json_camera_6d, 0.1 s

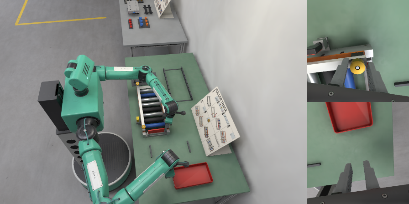R 77 407 1151, -3 60 80, 15 79 -59, 22. L 108 159 1449, -4 61 80, -17 78 -60, 36. Base. Camera 1350, 3 -61 -80
{"right": {"position": [0.077, 0.407, 1.151], "rotation": [0.988, -0.103, 0.119, 0.154, 0.791, -0.593], "gripper": 0.022}, "left": {"position": [0.108, 0.159, 1.449], "rotation": [0.985, 0.158, -0.075, -0.171, 0.780, -0.602], "gripper": 0.036}, "base": [0.000, 0.000, 0.000]}

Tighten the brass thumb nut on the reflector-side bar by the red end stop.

{"right": {"position": [0.077, 0.407, 1.151], "rotation": [0.988, -0.103, 0.119, 0.154, 0.791, -0.592], "gripper": 0.022}, "left": {"position": [0.108, 0.159, 1.449], "rotation": [0.947, -0.233, 0.222, 0.320, 0.760, -0.565], "gripper": 0.036}, "base": [0.000, 0.000, 0.000]}
